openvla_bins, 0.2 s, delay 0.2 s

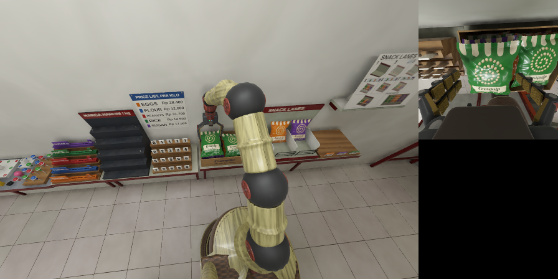R 8 -21 960, 1 74 67, 100 -7 6, 132. Base. Head -6 53. Camera 1789, 0 -60 -80

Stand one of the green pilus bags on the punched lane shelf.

128 138 143 128 128 128 255 128 128 128 128 128
